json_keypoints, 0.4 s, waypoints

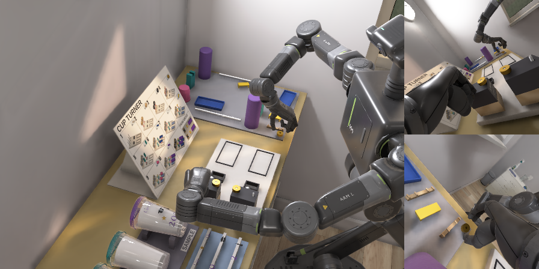R 205 -354 846, 0 0 -100, -100 9 0, 39, tips 15 19 124, 23 74 125, 7 74 125, -10 40 66, -21 39 60. L 536 36 918, -16 -52 -84, 18 82 -54, 0, tips 21 -44 80, 17 -49 125, 6 -43 75, -10 -40 67, -22 -39 60. Base. Camera 669 1135 2029, -8 -77 -63, -100 6 6
{"right": {"points": [204.6, -353.7, 965.6, 234.6, -356.3, 845.7, 175.4, -350.8, 845.5], "thumb": [15.0, 19.4, 124.0], "index": [23.4, 73.8, 125.3], "middle": [6.6, 73.7, 124.7], "ring": [-9.9, 40.0, 65.9], "little": [-21.1, 38.7, 60.0]}, "left": {"points": [554.5, 98.3, 1018.3, 537.5, 44.0, 912.2, 533.9, 27.6, 923.1], "thumb": [21.0, -44.1, 80.3], "index": [16.9, -49.0, 124.8], "middle": [5.9, -43.4, 74.6], "ring": [-9.7, -40.3, 66.5], "little": [-22.4, -38.7, 60.1]}, "base": [0.0, 0.0, 0.000]}

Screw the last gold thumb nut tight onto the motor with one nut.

{"right": {"points": [206.0, -353.1, 942.0, 235.2, -355.8, 821.8, 175.9, -350.4, 822.1], "thumb": [14.9, 19.6, 124.0], "index": [23.8, 74.5, 125.3], "middle": [6.6, 73.6, 124.7], "ring": [-9.9, 40.0, 66.0], "little": [-20.8, 38.6, 59.9]}, "left": {"points": [553.6, 95.3, 1004.8, 536.1, 42.6, 898.0, 532.6, 26.0, 908.6], "thumb": [21.1, -44.4, 79.9], "index": [12.9, -54.1, 124.8], "middle": [6.2, -43.4, 75.4], "ring": [-9.6, -40.1, 67.1], "little": [-22.8, -38.6, 60.8]}, "base": [0.0, 0.1, 0.000]}
